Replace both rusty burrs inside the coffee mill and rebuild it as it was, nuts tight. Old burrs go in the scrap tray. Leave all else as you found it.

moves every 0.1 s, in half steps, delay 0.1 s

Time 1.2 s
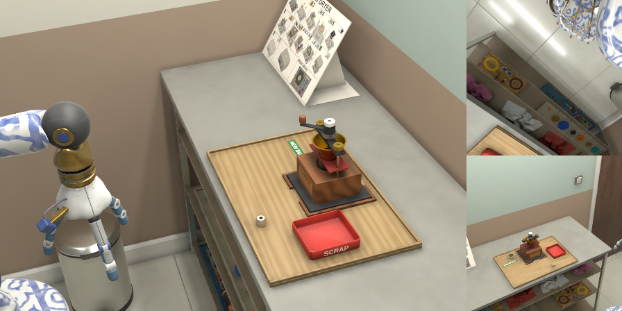C535 R425700471500600500449500586142t500418647i571541647m429541647e346655468

hold
R500494500
R500482500e500482500
R500466500e500464500
R500454500e500456500
R500448500e502458501
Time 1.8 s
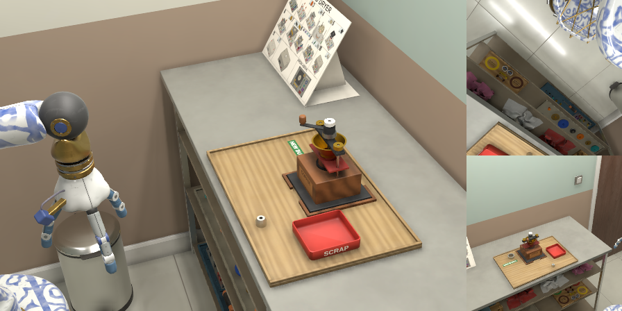C535 R425693471500600500449500586142t500418647i571541647m429541647e346649468

R500452500e502460501
R500460500e500460502
R500464500e500460500
R500466500e500460498
R500474500e497462497
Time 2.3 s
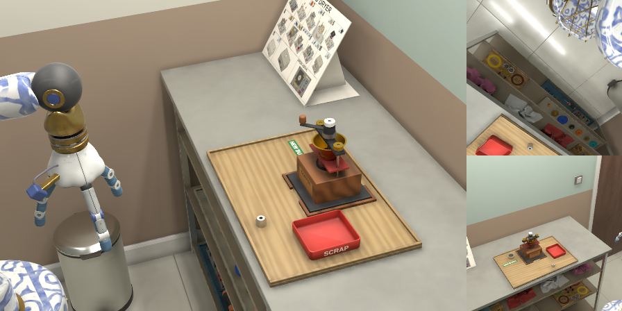C535 R425682471500600500449500586142t500418647i571541647m429541647e346638468

R500488500
hold
hold
hold
hold
hold
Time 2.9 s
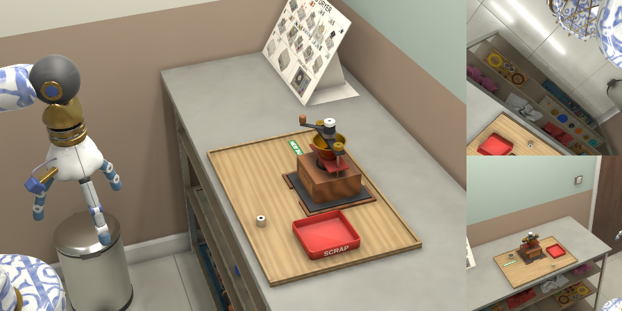C535 R425680471500600500449500586142t500418647i571541647m429541647e346635468

B503502499
B509504497
B515507494
B520510492
B524512491
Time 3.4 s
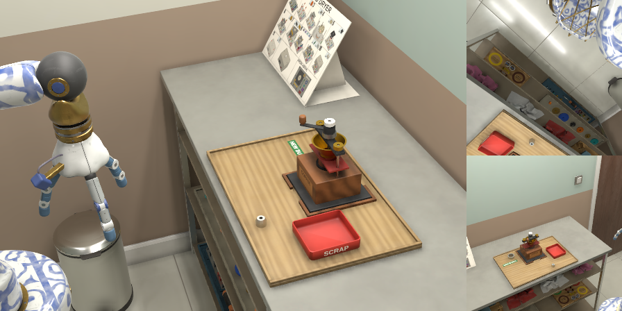C535 R428680475500600500451500587142t500418647i571541647m429541647e349635473

B529514489
B534517487
R502500501 B538519486
B541520485
B544522483
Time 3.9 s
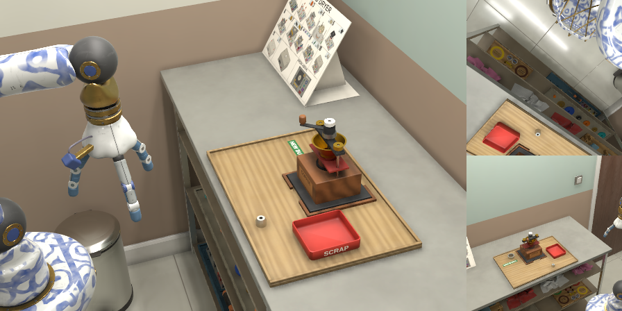C535 R439680488500600500455500589142t500418647i571541647m429541647e361635491

B547523482
B549523482
B549524481
B549524481
B549524481
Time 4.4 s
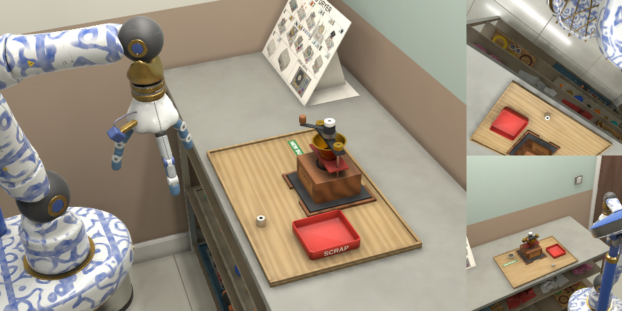C535 R456680506500600500461500592142t500418647i571541647m429541647e378635514

B548523482
B547523483
B545522483
B542520484
B538518486
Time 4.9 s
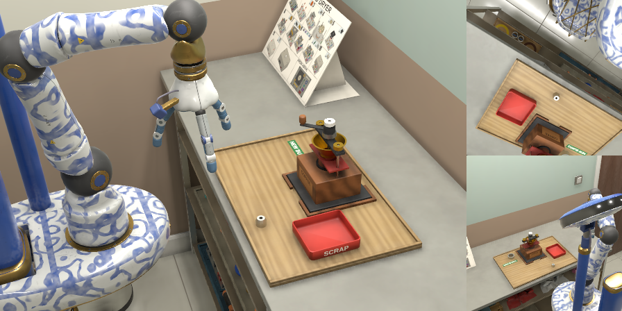C535 R474680521500600500468500595142t500418647i571541647m429541647e396635535

B534517487
B530515489
B525513491
B520510492
B515507494
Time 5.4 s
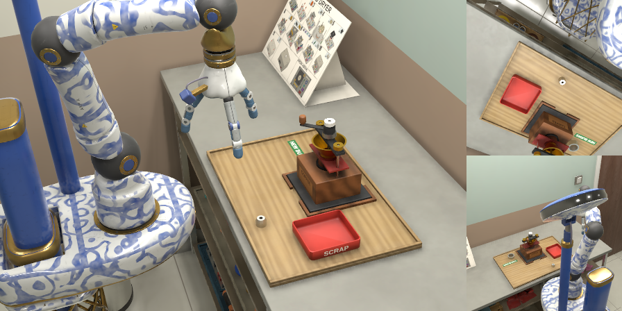C535 R485680530500600500472500596142t500418647i571541647m429541647e407635547

B509504497
hold
hold
hold
hold
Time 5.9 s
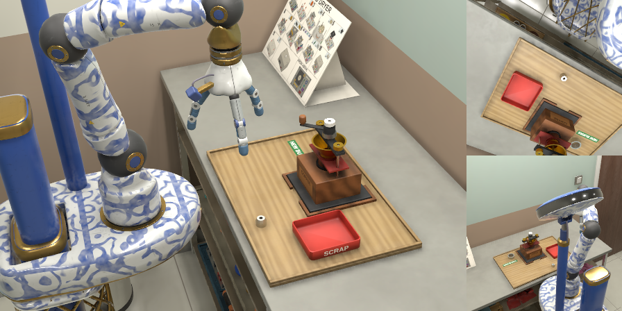C535 R486680531500600500472500596142t500418647i571541647m429541647e409635548

hold
hold
R500500502500516500500t500503500i498499500m502499500
R505500505500534500500t500508500i493496500m507496500
R512500514500560500500t500512500i490494500m510494500
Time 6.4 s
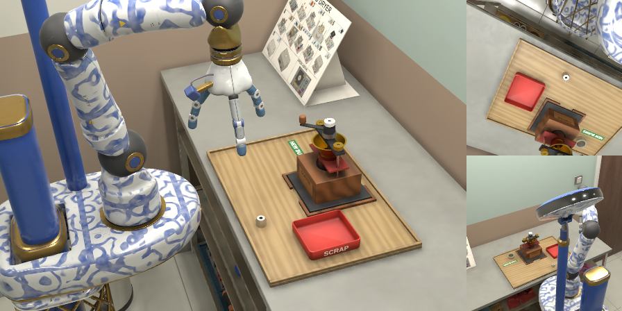C535 R486680532500600500484500599141t500422647i568539647m432539647e410635550

R518502520500586500500t500511500i491495500m509495500
R525508533500600500500t500508500i491495500m509495500
R534514545500606500500t500506500i491495500m509495500
R543520557500608500500t500505500i491495500m509495500
R552524565502608500500t500505500i491495500m509495500
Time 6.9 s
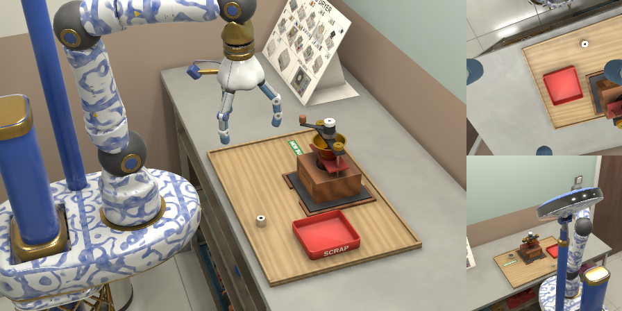C535 R494683542499600499570501571109t500436647i553531647m447531647e417633559

R558528572502608500500t500506500i491495500m509495500
R559530576502606500500t500507500i491494500m509495500
R562532579500602498500t500508500i491494500m510494500
R562532581500600498500t500508500i490494500m510494500
R564534583501598498500t500508500i490494500m510494500
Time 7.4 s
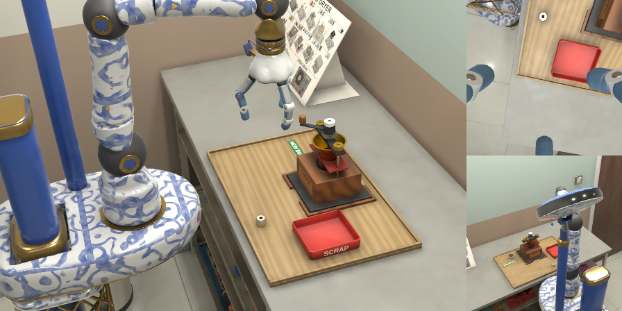C535 R511691563499600499598501480082t500446647i541523647m460523647e431632568

R564536583501596498500t500508500i489494500m510494500
R564536583501598498500t500509500i489494500m511494500
R563534583502598500500t500512500i490495500m510494500
R562534581502600500500t500512500i495497500m505497500
R562536579500604498500t500513499i497498499m503498499e558528557
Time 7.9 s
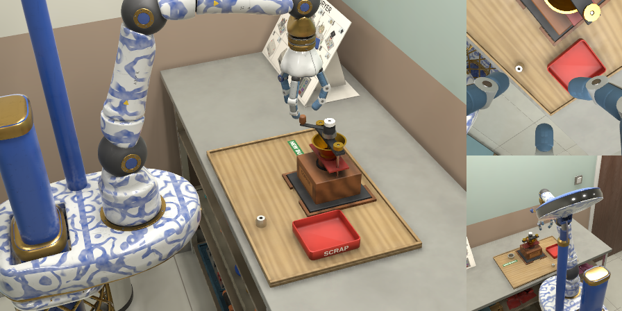C535 R528701586499600500542501409051t500461647i526515647m474515647e448637579

R558534574500608498500t500505498i492495497m508496497
R553532571500608498500t500517494i477487489m523487489
R546528560500608498500t500504500i500500501m500500501
R540526550500608498500t500509498i493496497m507496497
R530520538501604498500t500496503i512507505m488507505
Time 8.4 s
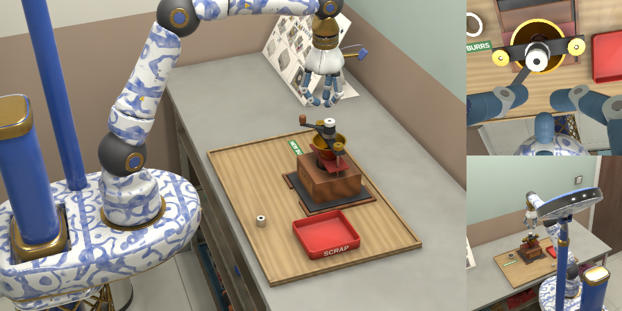C535 R542710603499600499444499417027t500475645i517510644m483510644e462647594

R519514526501596498500
R510508516500572498500i509505503m491505503
R506504507500546498500t500498501
R502502501500522500500
hold
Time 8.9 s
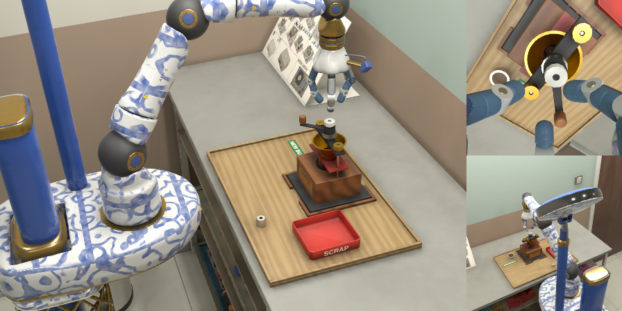C535 R545712607500600500408500462041t500472647i524514646m476514646e464650599

hold
hold
R500506498t500502500i499499500m501499500
R499514494500498500500t500505498i494497498m506497498
R497526488500496500500t500501500i499499500m501499500
R498536486
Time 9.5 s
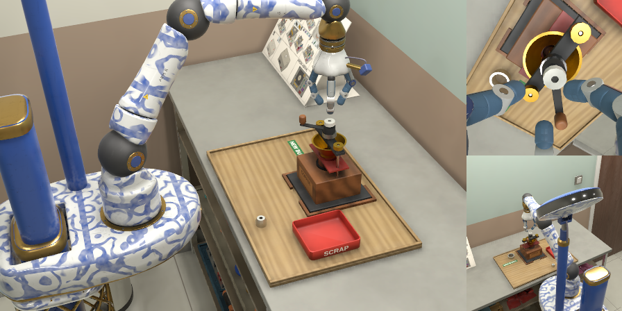C535 R545715606500600500408500461035t500474646i522513646m478513646e464650599

R498540486500498500500
R499534488500496500500
R498522492
R499512496
R500506500
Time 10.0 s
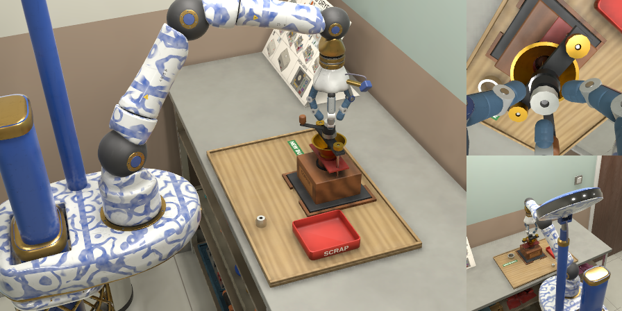C535 R544723603499600500409500458038t500473647i523513646m477513646e464650599

hold
hold
hold
Rt500505500i496498500m504498500
hold
Rt500505500i496498500
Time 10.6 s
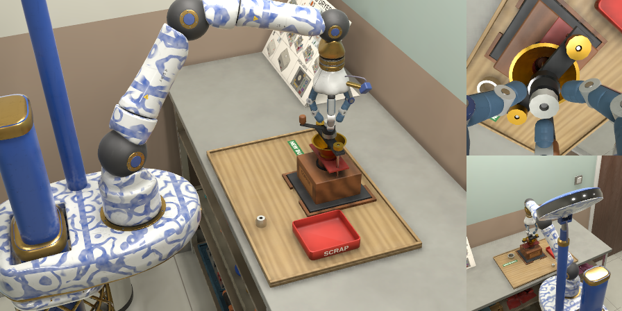C535 R545724604500600500409500458032t500476647i521512646m479512646e465650599

Rt500505500i496498500m504498500
Rt500505500i496498500m504498500
Rt500505500i496498500m504498500
Rt500500499i496498500m499500500
Rt500505498i495497498m505497498
Rt500513493i485491491m516490491
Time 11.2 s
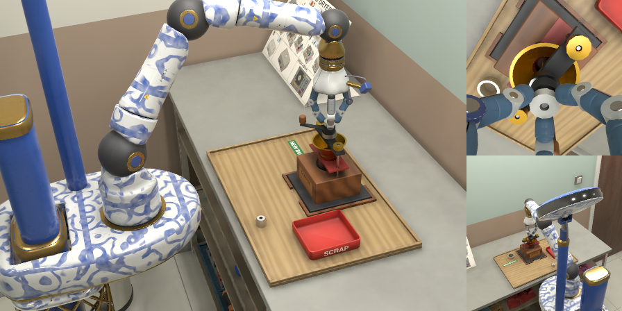C535 R545724603500600500409500458023t500481647i516509647m482510647e465650599

Rt500517492i481489488m521488488
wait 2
R500498500500496500500m518489489
R500498500500490500500
R500498500500484498500
R498498500500480498500
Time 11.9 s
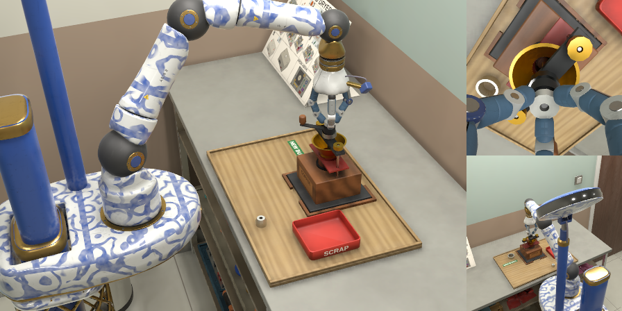C535 R545724604500600500411500454020t500482646i515509646m483509646e464650598

R498498500500482500500
R500498500500484502500
R500498500500484500500t500517491i481486487m523489487
R498498500500486500500t500519490i479484485m526489485
R498498500500488500500t500521489i477482483m528488482
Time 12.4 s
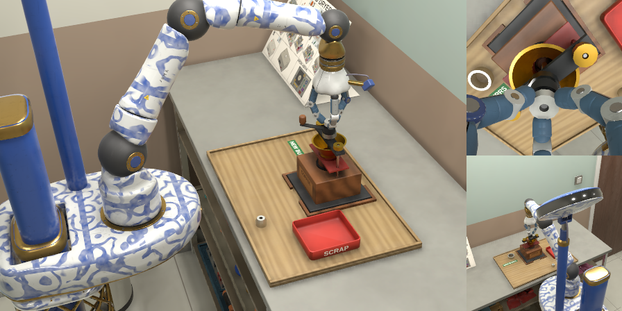C535 R545724604500600500420500440020t500482646i514511646m482507646e465649598

R500498500500490500500
R498498500500492500500i478481483
R498498500500492500500m529490482
hold
R498498500500496500500
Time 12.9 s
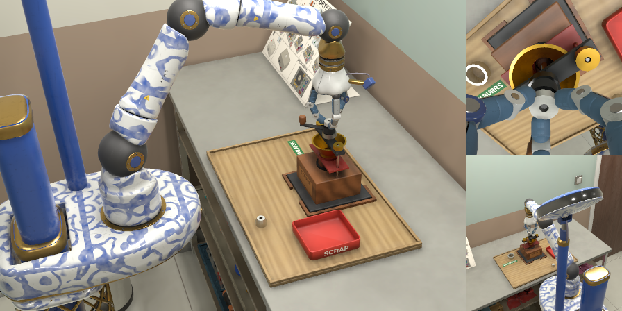C535 R545724604500600500425500434020t500483646i513511645m482507646e465649597

Ri479479483m530491482
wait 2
R498498500500498500500i480478483m530492482
R498498500500496500500
hold
Rt499521489i480477483m531493482
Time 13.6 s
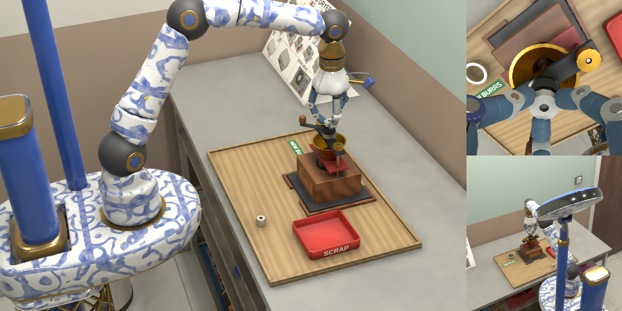C535 R545724604500600500426500433020t500483646i514511645m482507646e465649597

hold
hold
hold
R500498498500496500500
hold
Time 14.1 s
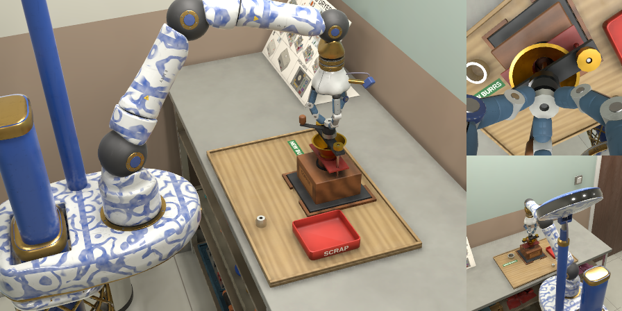C535 R545724604500600500426500433020t500483646i515510646m483508646e465649597

Rt499521488i480477482m530493482
hold
hold
hold
R500498500500492500500t499521489i480478483m530494483
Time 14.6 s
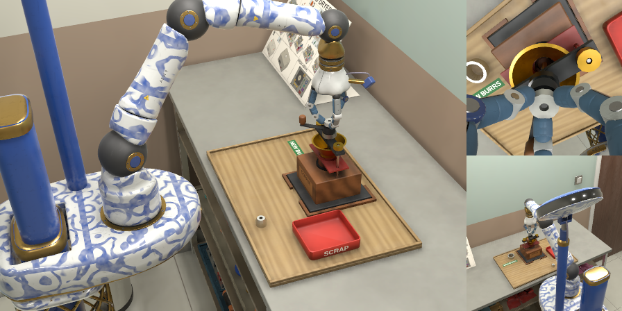C535 R545724604500600500427500432020t500482646i515509646m484508646e465649597

R500498500500488500500t499520490i481479484m529494484
hold
Rt499519490m526492485
Rt499519490i479483485m523490486
Rt499519490i477487485m519487487
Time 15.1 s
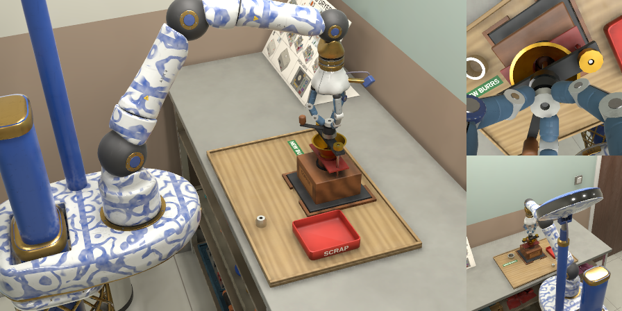C535 R544724604500600500430500428021t500483646i520502646m490514645e465649597

Rt499518490i474491485m516484488
Rt499514493i482494490m512488492
Rt500504498i495501499m504494498
R500496498t500499500i503503501m499499500
R499494496500502500500t500498500i503503501m498499500
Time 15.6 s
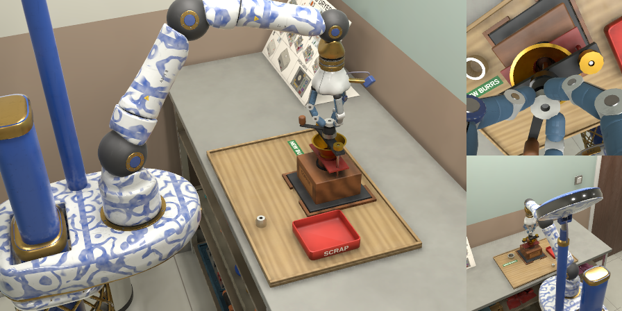C535 R545724604500600500430500428022t500482646i519499645m491518645e465649597

R500496498500510500500t500498500i503503501m498499500
R500498500500530500500t500498500i503503501m498500500
R500500500500550500500t500496500i504505501m494501500
R500500500500568500500t500495500i502507501m492500501
R500502500500576500500i500508501m490496501
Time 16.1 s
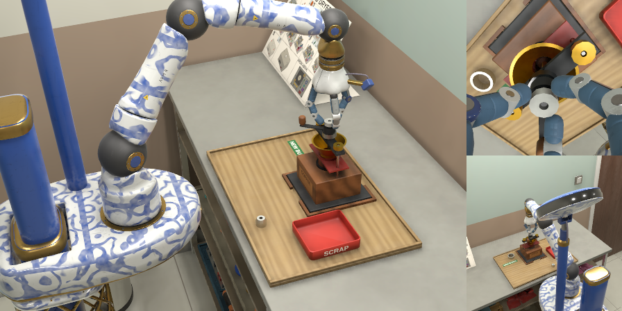C535 R545723603500600500409500458032t500476646i524505646m485518645e464650598

R499502502500560500500i499507500m493496501
R500500500500540500500i499505500e499508521
R500500500500520500500m499498500
hold
hold
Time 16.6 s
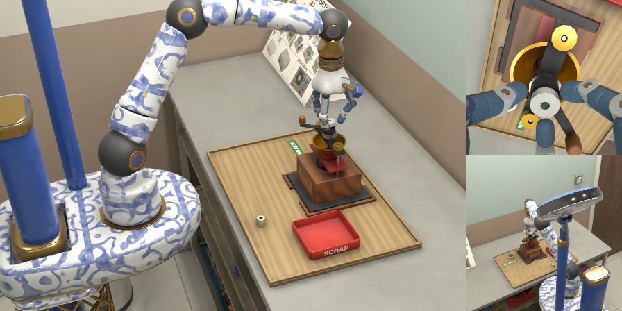C535 R544724604500600500401500490035t500474646i522512646m478513646e464651602

hold
Rt500502500i498499500m501499500
Rt500504500i496498500m503498500
Rt500504500
Rt500504500i496498500m503498500
Rt500504500i496498500m503498500
Rt500504500i496498500m503498500
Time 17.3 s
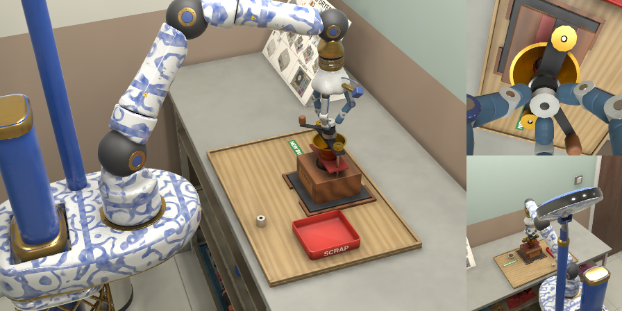C535 R544724604500600500401500489026t500479646i518510647m482511646e464651602

Rt500502500i500501500m504498500
Rt500503499i496498498m503498499
Rt500509496i488493494m510494495
Rt500512494i484491491m514492492
R500500500500498500500t500511495i485491492
R500498498500484500500
R500498498500464500500i486492493
R500498498500436500500
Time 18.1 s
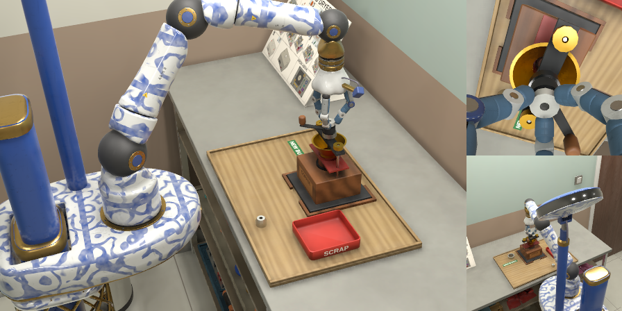C535 R544724604500600500402500481021t500482646i516509646m483509646e464651601

R500498498500412500500
R500498498500398500500t500511495i487491493m515494493
R498498500500390500500t500513494i485489491m517493491
R498498500500388500500t500514493i483488490m519492490
R500498498500386500500t500515492i482488489m520491489
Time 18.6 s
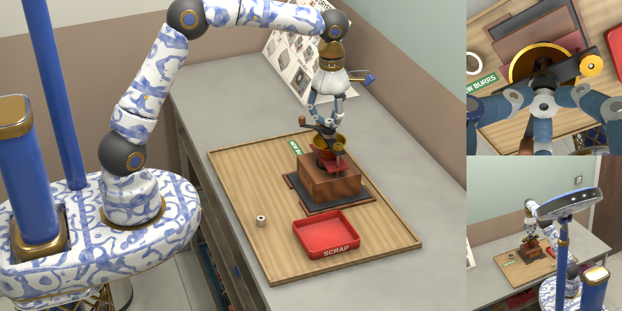C535 R544724604500600500454500411021t500482646i515509646m483509646e465649596

R500498498502388500500
R500498498502390500500m519492489
R500498498500388498500
R500498498500388498500
R500498498500388500500
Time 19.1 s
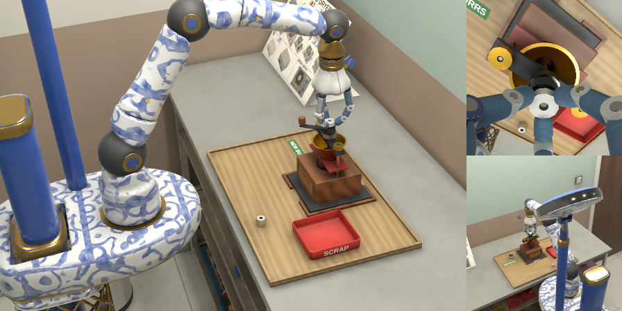C535 R544724604500600500556499417021t500482646i515509646m484509645e466647590

R500498498500388500500
R500498498500388500500t500515493i483487489m519492490
R500498498500388500500
R500498498500386500500
R500498498500388500500
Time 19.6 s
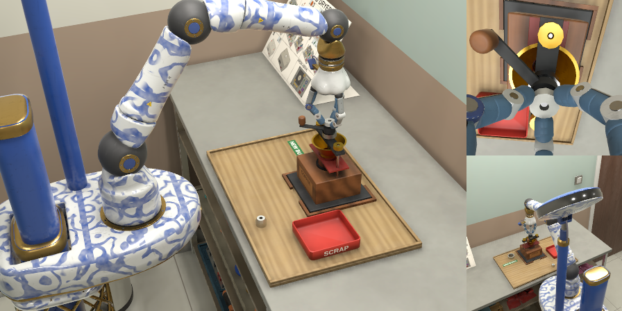C535 R544724604500600500600500510021t500482646i516509646m484509645e467647585

R500498498500388500500
R500498498500386500500
R500498498500388500500
R500498498502388500500
R500498498502388500500
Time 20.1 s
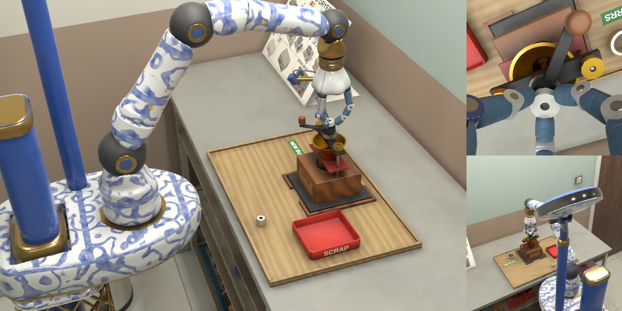C535 R544724604500600500539500592021t500482646i517509646m484510646e468647580

R500498498500388498500
R498498499500388498500
R498496499500388500500
R500498498500386500500
R498498499500388500500e502502491
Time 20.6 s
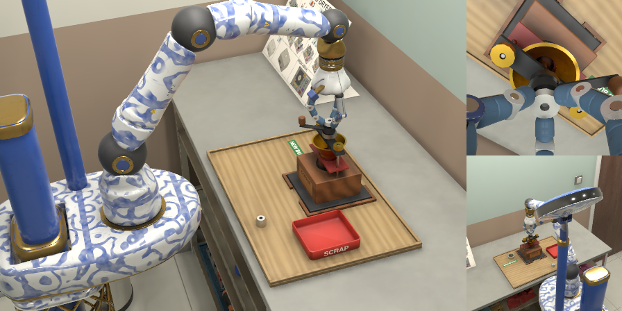C535 R545724604500600500438500579021t500482646i516509646m484510646e470647575

R498496499500388498500
R498496499501388498500
R498498499502392500500
R498498499500400500500
R498498499500424500500e519514454
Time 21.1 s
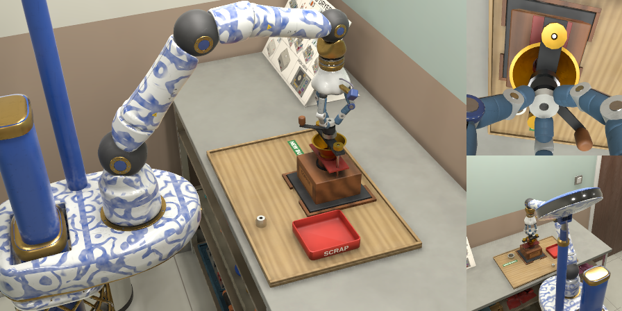C535 R545724604500600500401500487021t500482646i516509646m484509646e471648572

R498498499500452500500e530524430
R499496496502476500500i482489489
hold
Re502504493
hold
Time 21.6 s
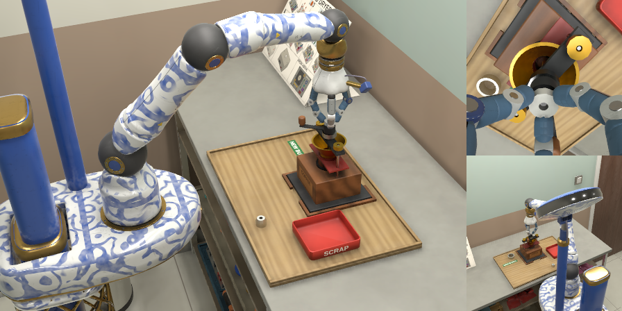C535 R544724604500600500410500455021t500481646i516508646m484509646e475651562

hold
R498496499t500512495i487492493m515493492
Rt500504498i495497498m505498498
R498494499500506500500t500499500i501500500m499500500
R500494498500516500500t500499500i501501500m499501500
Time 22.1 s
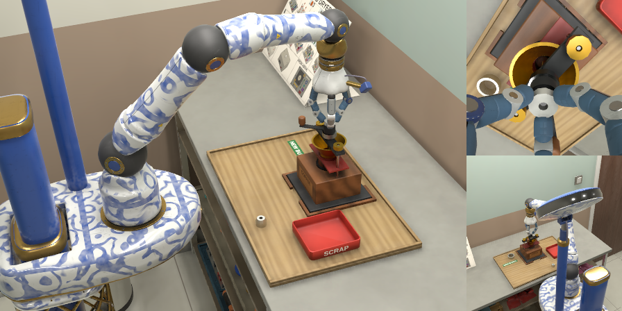C535 R544723604500600500410500457023t500480647i516509646m482509646e475651562

R500494500498540500500t500499500i502501500m499501500
R498496500499564502500t500499499m499501499
R498500500500586502500t500496499i503502499m497501499
R500500500500602500500t500497500i503502500
R500500500500608500500i503502500m498502500
